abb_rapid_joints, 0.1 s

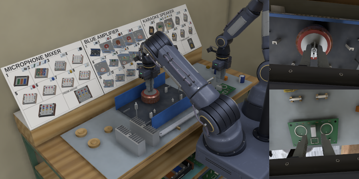R joints 1 21 -14 121 -25 36 7, 367 -291 937, 0 0 -100, -1 -100 0, 31. L joints -12 60 13 66 -34 66 36, 581 32 940, 1 0 -100, -1 -100 0, 13. Torso joints 564. Base. Camera -377 949 1730, 65 -55 -51, -67 -74 -6
T_ROB_R: MoveAbsJ [0.6,20.5,-13.9,121.2,-25.1,36.4,6.9], vmax, fine, tool0;
T_ROB_R: g_MoveTo 30.7;
T_ROB_L: MoveAbsJ [-12.3,60.4,12.7,65.7,-33.7,65.5,35.9], vmax, fine, tool0;
T_ROB_L: g_MoveTo 12.7;
Set_torso [563.6];
Set_base [0.0,0.0,0.0];

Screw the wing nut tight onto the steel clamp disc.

T_ROB_L: MoveAbsJ [-9.7,61.2,17.8,65.4,-37.9,67.5,9.0], vmax, fine, tool0;
T_ROB_L: g_MoveTo 0.0;
Set_base [0.1,0.0,0.0];
